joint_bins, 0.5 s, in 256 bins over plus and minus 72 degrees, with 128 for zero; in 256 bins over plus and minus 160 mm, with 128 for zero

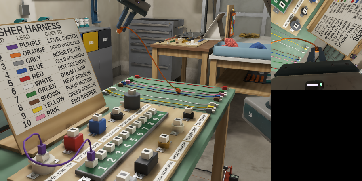R joints 9 22 -26 85 30 52 32, 625 -242 315, 49 -1 -87, 85 24 47, 13. Torso joints 523. Base. Camera 672 871 417, -9 -95 -30, -100 9 0

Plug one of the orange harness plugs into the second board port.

111 132 127 120 136 142 172 0 129 128 128 128
